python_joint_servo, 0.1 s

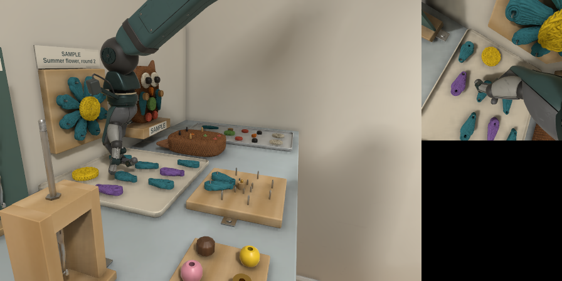R joints -21 77 49 54 18, 629 250 31, -60 -4 -80, 80 5 -60, 0, tips 57 52 113, 21 42 63, 5 40 109. Torso joints 717. Base. Camera 154 565 259, 60 -75 -29, -78 -63 3
arm.servo_j([-0.374, 1.335, 0.861, 0.946, 0.315])
arm.gripper.move(0.000)
arm.move_thumb(0.057, 0.052, 0.113)
arm.move_index(0.021, 0.042, 0.063)
arm.move_middle(0.005, 0.040, 0.109)
torso.move(0.717)
base.move(0.000, 0.000, 0.000)

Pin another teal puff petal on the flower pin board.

arm.servo_j([-0.374, 1.374, 0.828, 0.940, 0.289])
arm.move_thumb(0.057, 0.050, 0.113)
arm.move_index(0.021, 0.041, 0.064)
